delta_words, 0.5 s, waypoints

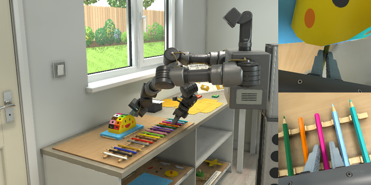R 209 587 1849, -42 86 28, 55 0 84, 22. L -57 529 1857, -44 66 61, -73 -66 18, 9. Base. Camera 614, 0 20 98, 100 2 0

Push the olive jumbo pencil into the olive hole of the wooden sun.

R left 1 up 4 near 1 tipaway 0 close 22 L left 2 down 2 near 3 tipaway 0 open 13 B500500500
